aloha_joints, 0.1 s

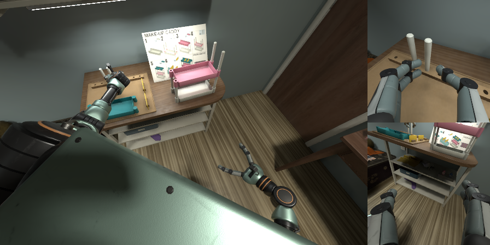R joints -24 12 108 81 -57 -9, 387 -99 36, 46 82 -35, 89 -40 23, 126, tips 0 -75 146, 12 74 147, -12 74 147. L joints 16 40 64 -19 -51 162, 552 741 98, 39 80 -46, 90 -44 0, 29, tips 0 24 146, 12 -22 146, -12 -22 147. Torso joints 711. Base. Camera 114 30 677, 47 22 -86, 43 -90 0
[0.279, 0.705, 1.113, -0.336, -0.884, 2.823, 0.23, 0.000, 0.024, 0.146, 0.012, -0.022, 0.146, -0.012, -0.022, 0.147, -0.423, 0.216, 1.887, 1.419, -0.993, -0.152, 1.00, 0.000, -0.075, 0.146, 0.012, 0.074, 0.147, -0.012, 0.074, 0.147, 0.711, 0.000, 0.000, 0.000]

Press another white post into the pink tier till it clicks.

[0.305, 0.701, 1.066, -0.350, -0.855, 2.826, 0.23, 0.000, 0.023, 0.145, 0.012, -0.023, 0.146, -0.012, -0.022, 0.147, -0.423, 0.216, 1.887, 1.419, -0.993, -0.152, 1.00, 0.000, -0.075, 0.146, 0.012, 0.074, 0.147, -0.012, 0.074, 0.147, 0.711, 0.000, 0.000, 0.000]
